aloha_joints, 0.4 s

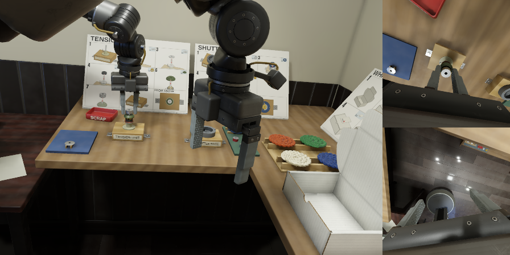R joints 132 21 -128 88 -71 40 151, 566 -238 217, 0 0 -100, 0 -100 0, 110. L joints 116 19 -135 71 -63 34 -149, 640 286 93, 0 0 -100, 94 -34 0, 27. Torso joints 669. Camera 268 -554 462, 55 73 -41, 82 -56 10
[2.024, 0.332, -2.357, 1.242, -1.102, 0.595, -2.602, 0.24, 2.305, 0.359, -2.234, 1.534, -1.243, 0.690, 2.628, 1.00, 0.669]

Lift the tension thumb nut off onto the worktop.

[2.043, 0.316, -2.415, 1.252, -1.046, 0.634, -2.851, 0.24, 2.305, 0.360, -2.234, 1.534, -1.243, 0.690, 2.628, 1.00, 0.669]
